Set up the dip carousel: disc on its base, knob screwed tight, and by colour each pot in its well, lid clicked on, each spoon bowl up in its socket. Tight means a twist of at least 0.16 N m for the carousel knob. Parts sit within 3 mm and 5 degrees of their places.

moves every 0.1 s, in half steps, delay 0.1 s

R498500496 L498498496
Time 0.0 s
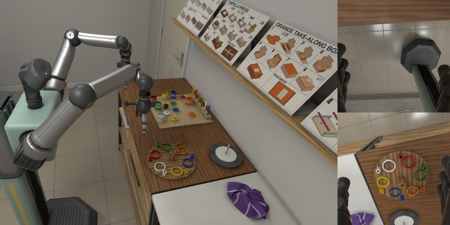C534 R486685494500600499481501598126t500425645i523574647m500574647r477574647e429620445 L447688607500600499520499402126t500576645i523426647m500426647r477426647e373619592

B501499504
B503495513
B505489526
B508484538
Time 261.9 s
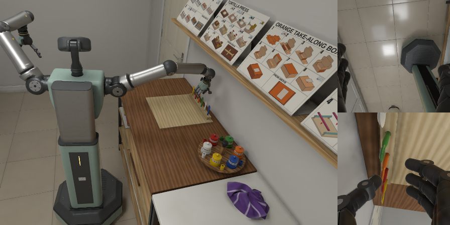C534 R590728659494593536410511457034t500474645i523525646m500525646r477525646e517651597 L262688664500600500599500515126t500576645i523426647m500426647r477426647e273619590

R492498547503534516500
R492500547503534516500
R492502547501534516500
R492506545501534516500
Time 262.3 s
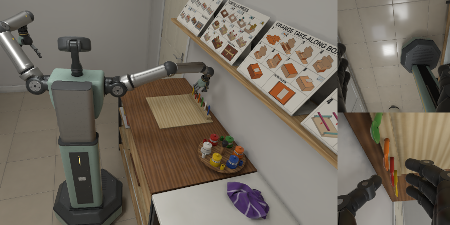C534 R589728670493592540402500482034t500474645i523525646m500525646r477525646e518656603 L262688664500600500599500515126t500576645i523426647m500426647r477426647e273619590

R492514543503532516500
R493522533503526514500
R496528518501520510500
R499516506
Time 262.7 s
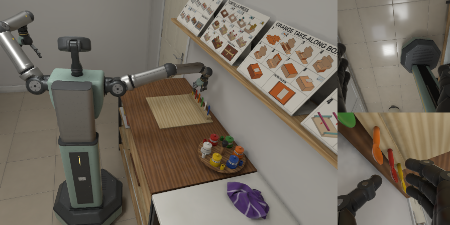C534 R588733679492590542401489504034t500474645i523525646m500525646r477525646e518662609 L262688664500600500599500515126t500576645i523426647m500426647r477426647e273619590

hold
R496496496502500500500
R496496496
hold
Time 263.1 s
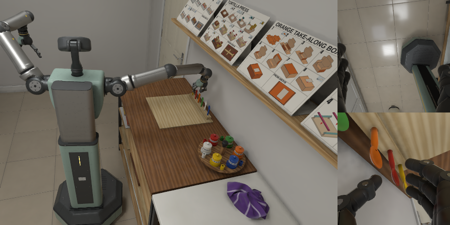C534 R587734680492590543401488507034t500474645i523525646m500525646r477525646e518663610 L262688664501600500599499515126t500576645i523426647m500426647r477426647e273619590

hold
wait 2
R496496498
hold
hold
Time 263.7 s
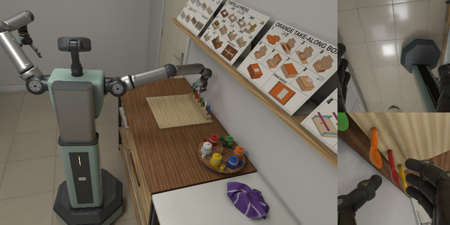C534 R587734680492590543401488507034t500474645i523525646m500525646r477525646e518663610 L263688664500600500599500515126t500576645i523426647m500426647r477426647e273619590

hold
R498508502
R497520508
R497534514
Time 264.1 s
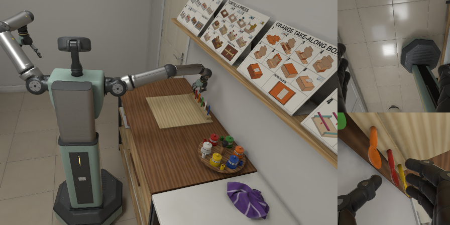C534 R587736681492590543401488507034t500474645i523525646m500525646r477525646e518664610 L262688664501600500599499515126t500576645i523426647m500426647r477426647e273619590

R498540518t500502500i500499500m500499500r500499500
R499542516t500505500i500495500m500496500r500495500
R499536516500500498500t500505500
R499526512t500505500i500495500m500496500r500495500
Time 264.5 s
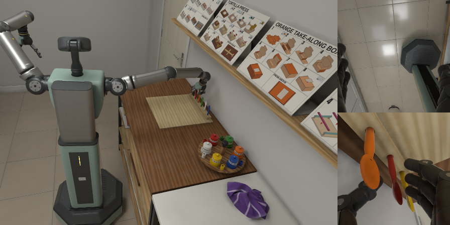C534 R587745685492590542401488506029t500476645i523522646m500523646r477523646e519670613 L263688664500600500599500515126t500576645i523426647m500426647r477426647e273619590

R499516506t500505500i500495500m500496500r500495500
Rt500505500i500495500m500496500r500495500
Rt500505500i500495500m500496500r500495500
Rt500505500i500495500m500496500r500495500
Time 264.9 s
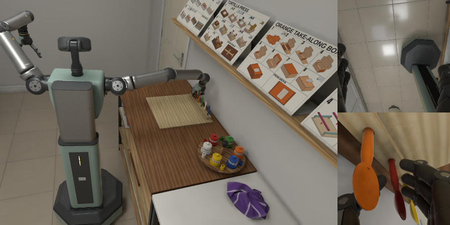C534 R588748687492590542401489507019t500482645i523516646m500518646r477517646e519673615 L262688664500600500599500515126t500576645i523426647m500426647r477426647e273619590

Rt500505500i500495500m500496500r500495500
Rt500505500i500495500m500496500r500495500
Rt500505500i500495500m500496500r500495500
Rt500501500i500495500m500499500r500495500
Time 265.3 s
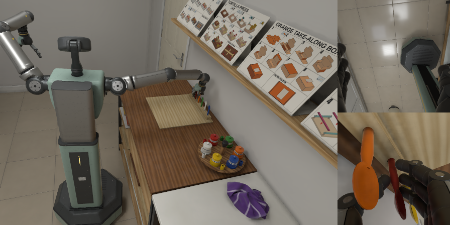C534 R588748687492590542401489507010t500487645i523511647m500514647r477511647e519673615 L262688664501600500599499515126t500576645i523426647m500426647r477426647e273619590

Ri500495500m500501500r500495500
Rt500501500i500498500m500499500r500498500
Rt500505498i500500499m500497499r500500499
Rt500508497i500499499m500495499r500499499
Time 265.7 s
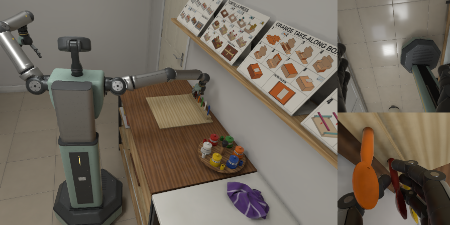C534 R588748687492590542401489507010t500487645i523506647m500515647r477507647e519673615 L262688664500600500599499515126t500576645i523426647m500426647r477426647e273619590

Rt500509496i500498498m500494498r500498498
Ri500498499m500493498r500498499
Rm500492497
R498494496t500503499i500500501m500493498r500500501
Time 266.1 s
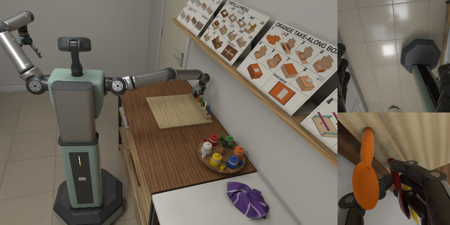C534 R588748687492590542401489507007t500490644i523505645m500515647r477505645e519673615 L262688664500600500599500515126t500576645i523426647m500426647r477426647e273619590

R498478496t500501500i500502501m500494498r500502501
R496456496
R481434492500502500500e495458490
R468426483m500495498e498446474
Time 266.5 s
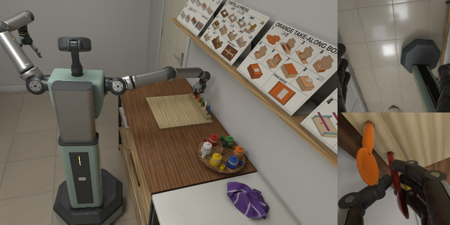C534 R587742687493590542401489507008t500489645i523506646m500515647r477506646e518671615 L263688664500600500599500515126t500576645i523426647m500426647r477426647e273619590

R465442473500504500500t500503499e500452460
R467470465500504500500t500504498i500499499m500494498r500499499e508474451
R468486463t500505498e511492449
R468488461498502502500t500506498i500499500r500499500e513502447
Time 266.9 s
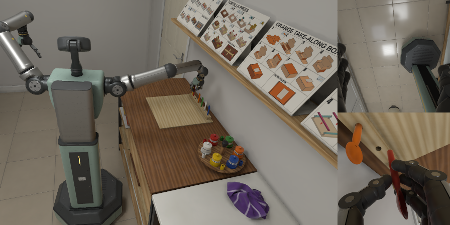C534 R580732681494590543401489509008t500489645i523506645m500515647r477506645e519661606 L262688664501600500599499515126t500576645i523426647m500426647r477426647e273619590

R472488458498504502500i500499500m500493498r500499500e513508445
R477490452t500507497m500492497
R483496447500502500500i500499499r500499499
R487496445500504500500t500505498i500499500r500499500
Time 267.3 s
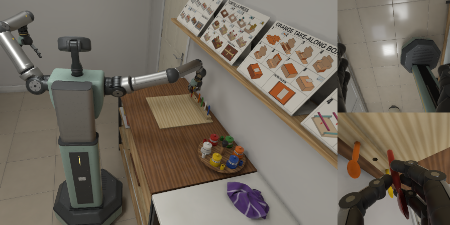C534 R576731672494590543401488511007t500490645i523505645m500515647r477505645e522662593 L263688664501600500599499515126t500576645i523426647m500426647r477426647e273619590

R490496435500504502500t500501500i500501501m500494498r500501501
R498496414500506502500
R505496399500508502500t500502499
R510496391500506502500
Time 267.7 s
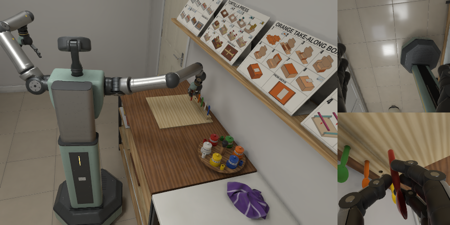C534 R575731657495590544402487516008t500489645i523505646m500515647r477506646e522662576 L262688664501600500599499515126t500576645i523426647m500426647r477426647e273619590

R514498392500506502500
R516498394500508502500t500504499m500494498
R518498396500506502500
R522496395500506500500
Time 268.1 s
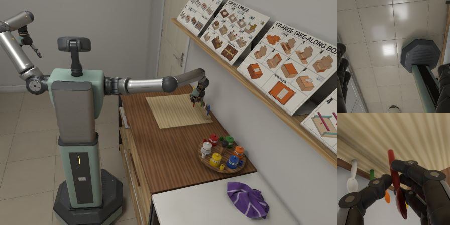C534 R578731633497589544403486521008t500489645i523505646m500515647r477506646e518661559 L262688664501600500599499515126t500576645i523426647m500426647r477426647e273619590

R522496395500508500500
R520498396498508502500
R520498394498506502500
R520498394500506502500
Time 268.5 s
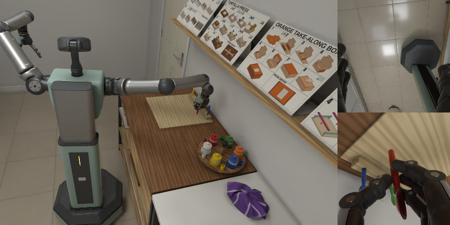C534 R583731611498590544405485526008t500489645i523505646m500515647r477506646e513659550 L262688664501600500599499515126t500576645i523426647m500426647r477426647e273619590

R518498394500508500500
R516498394500508500500
R514496392500506502500
R512496392500506502500
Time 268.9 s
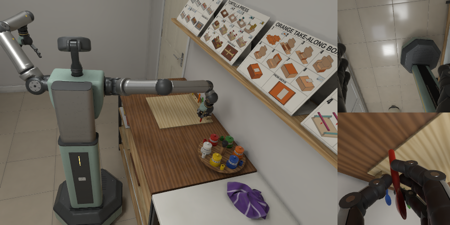C534 R587731588500589545406484531008t500489645i523505646m500515647r477506646e510657545 L263688664501600500599499515126t500576645i523426647m500426647r477426647e273619590

R510498393500508500500
R508500393500508500500
R504500395500506502500
R503500399500506502500
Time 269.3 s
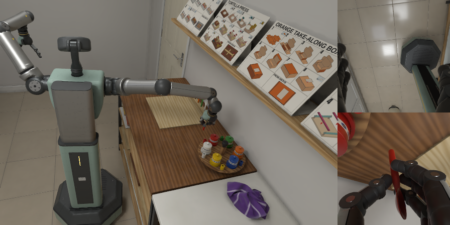C534 R590731565501589546408483536008t500489645i523505646m500515647r477506646e509657543 L262688664501600500599499515126t500576645i523426647m500426647r477426647e273619590

R502502411500506500500
R500506434500504500500
R498506460
R498502482498502500500
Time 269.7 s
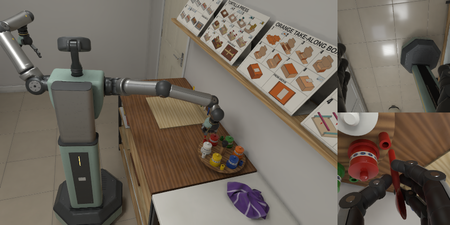C534 R590732548502589546410482539008t500489645i523505646m500515647r477506646e510660543 L263688664501600500599499515126t500576645i523426647m500426647r477426647e273619590

hold
hold
hold
R498504502497500490500
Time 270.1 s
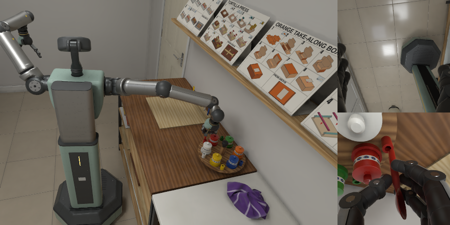C534 R590732547503589545410482540008t500489645i523505646m500515647r477506646e511660543 L263688664500600500599499515126t500576645i523426647m500426647r477426647e273619590

R498508504495500484500
R496502500495500488500t500504498e479502466
Ri500499500m500493498r500499500
Rt500505498
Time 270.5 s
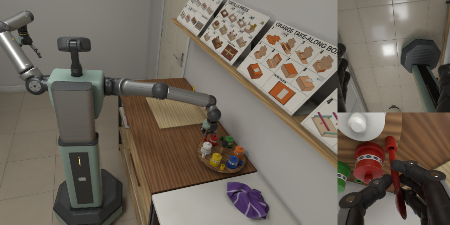C534 R590734547510590543409491540008t500489645i523505646m500515647r477506646e506659537 L262688664501600500599499515126t500576645i523426647m500426647r477426647e273619590

hold
R500500500
hold
R498498498502500500500
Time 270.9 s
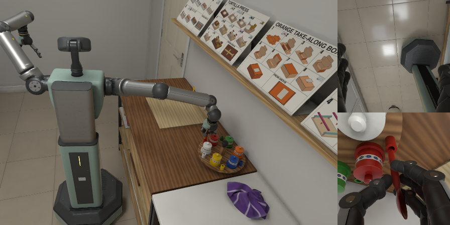C534 R590734547509590542409491540008t500490645i523505646m500515647r477505646e507660537 L263688664500600500599500515126t500576645i523426647m500426647r477426647e273619590

R498500498502500502500
R498504498502500504500
R498508500
R500508500
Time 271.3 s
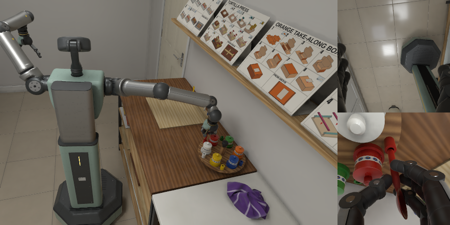C534 R590735547508590544409489540008t500490645i523505646m500515647r477505646e508661538 L262688664500600500599499515126t500576645i523426647m500426647r477426647e273619590

R498508498
R498508498
R498508498
R498508498
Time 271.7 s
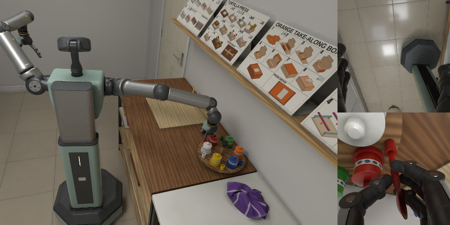C534 R590737547508590544409488540008t500490645i523505646m500515647r477505646e508662538 L262688664500600500599499515126t500576645i523426647m500426647r477426647e273619590

R498508498
R498508498
R498508498
R498510498
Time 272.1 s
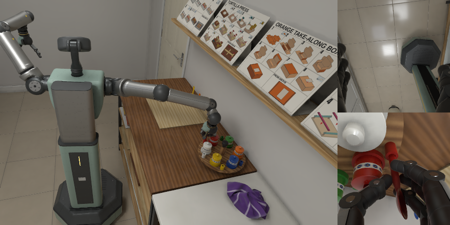C534 R590739547508590544409489540008t500490645i523505646m500515647r477505646e508663537 L263688664500600500599499515126t500576645i523426647m500426647r477426647e273619590

R498510500
R498508500
R498506498
R498506498
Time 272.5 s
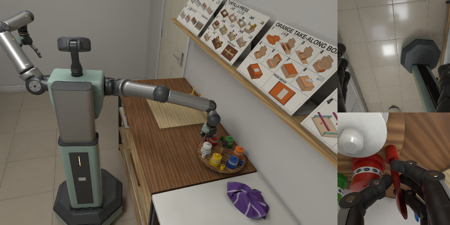C534 R590742547508590544409488540008t500490645i523505646m500515647r477505646e508664537 L263688664500600500599500515126t500576645i523426647m500426647r477426647e273619590

hold
R498498498m500492497
Ri500499499m500491497r500499499
hold
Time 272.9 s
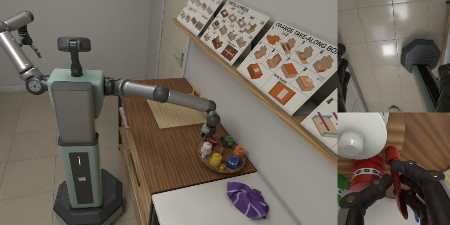C534 R590742547508590544409489540008t500490645i523504646m500515647r477505646e508665537 L262688664501600500599499515126t500576645i523426647m500426647r477426647e273619590

hold
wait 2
R498498500m500492497
Rt500502499m500496499
Rt500499500m500501500
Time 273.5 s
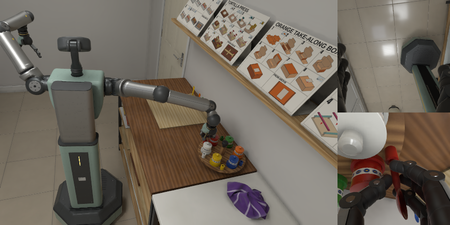C534 R590742547508590544409488540008t500490645i523503645m500515647r477504645e508665537 L262688664500600500599499515126t500576645i523426647m500426647r477426647e273619590

R500496498i500501500r500501500
Rt500499500m500501500
R498494500t500499500i500502500r500502500
R498490500t500498500i500503500m500502500r500503500
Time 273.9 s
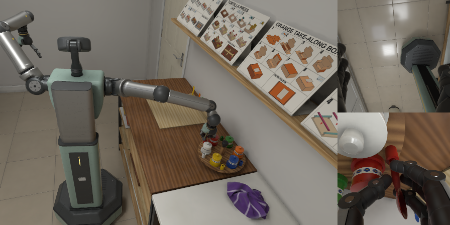C534 R590742547508590544409488540011t500488645i523504645m500517647r477504645e508665537 L263688664500600500599500515126t500576645i523426647m500426647r477426647e273619590

R498486498t500494500i500508501m500505500r500508501
R498482498t500491499i500513501m500508499r500512501
R498478498t500489499i500515501m500509499r500514501
R498468498t500488500i500515501m500510500r500514501
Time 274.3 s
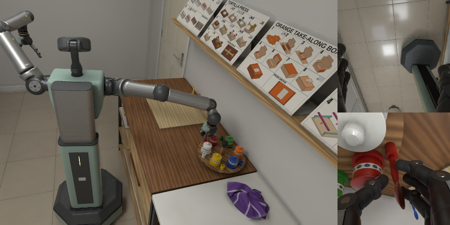C534 R590739547508590544409489540023t500482645i523514646m500522647r477514646e508663537 L263688664500600500599500515126t500576645i523426647m500426647r477426647e273619590

R498456500t500489500i500512501m500509500r500512501
R499440510t500493500
R499432528500498500500t500499500i500501500m500498500r500501500
R502452560500494500500t500502500
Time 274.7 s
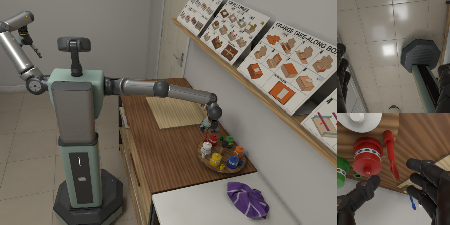C534 R591728549508590543409489540043t500471645i523527647m500532647r477527647e507658539 L263688664500600500599500515126t500576645i523426647m500426647r477426647e273619590

R502478588500490500500i500498500m500495500
R505494600500490500500m500496500
R505498602500490500500
R503498600500490500500
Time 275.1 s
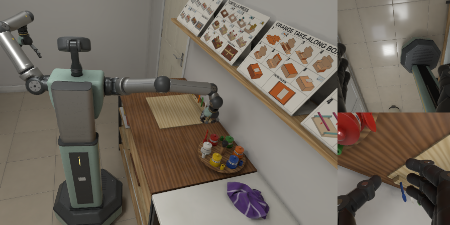C534 R592724568505590543407489534035t500473645i523525647m500526647r477525647e508654544 L262688664500600500599500515126t500576645i523426647m500426647r477426647e273619590

R503498600500490500500
R503500602502490500500
R503500602502490500500
R505498600500490500500
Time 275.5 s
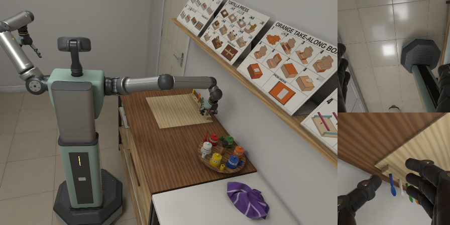C534 R593724591501590543404489526034t500473645i523525647m500525647r477525647e512654552 L262688664500600500599500515126t500576645i523426647m500426647r477426647e273619590

R505498600500490500500
R503500600502492500500
R503500600502490500500
R505498598502490500500
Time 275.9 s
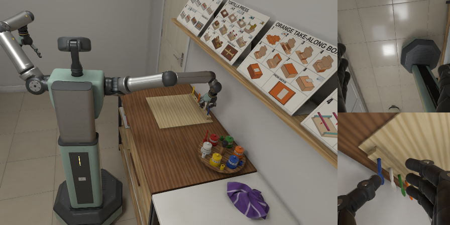C534 R594724614498590543403488520034t500473645i523525647m500525647r477525647e517655565 L263688664500600500599500515126t500576645i523426647m500426647r477426647e273619590

R503500600500490500500
R503504600500492500500
R503510600502490498500
R505520592504490498500
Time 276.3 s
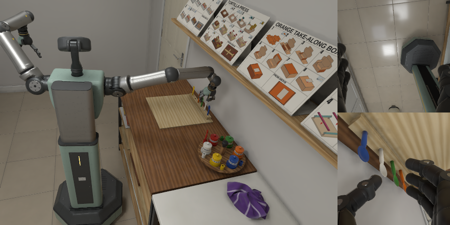C534 R595725636494590542401488512034t500473645i523525647m500525647r477525647e520657583 L262688664500600500599500515126t500576645i523426647m500426647r477426647e273619590

R503528580502492500500
R503534552502494500500
R500534526
R499518508
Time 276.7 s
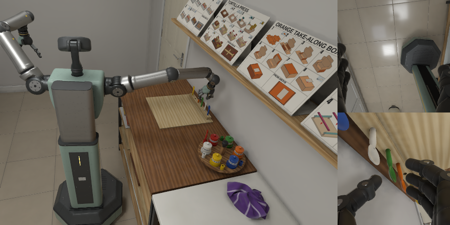C534 R596733651492590542401488506034t500473645i523525647m500525647r477525647e521663597 L263688665500600500599500515126t500576645i523426647m500426647r477426647e273619590

hold
R498496496
hold
R500500500
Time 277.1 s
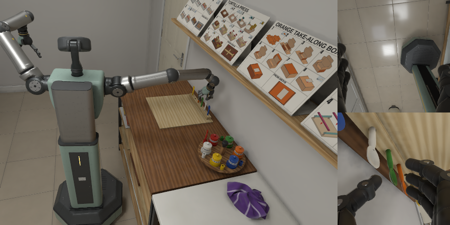C534 R596734652492590543401488506034t500473645i523525647m500525647r477525647e522665597 L262688664501600500599499515126t500576645i523426647m500426647r477426647e273619590

R500508502
R499520506
R499532512
R502540518t500502500i500498500m500498500r500498500
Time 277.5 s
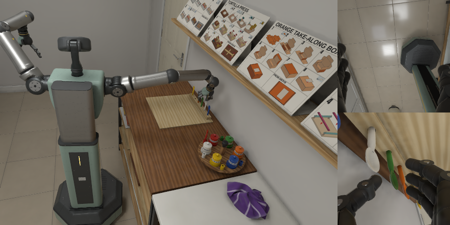C534 R596738653492590543401488506034t500473645i523525647m500525647r477525647e522666598 L262688664500600500599499515126t500576645i523426647m500426647r477426647e273619590

R500542518t500505500i500495500m500495500r500495500
R499538516i500495500m500495500r500495500
R499526512t500505500i500495500m500495500r500495500
R499514506t500505500i500495500m500495500r500495500
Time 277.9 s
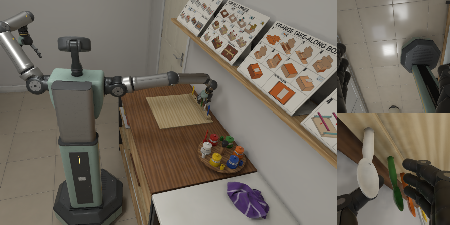C534 R597747658492590543401488506026t500477645i523521647m500521647r477521647e523672601 L263688664500600500599500515126t500576645i523426647m500426647r477426647e273619590

R498504500t500505500i500495500m500495500r500495500
Rt500505500i500495500m500495500r500495500
R498498498t500505500i500495500m500495500r500495500
Rt500505500i500495500m500495500r500495500
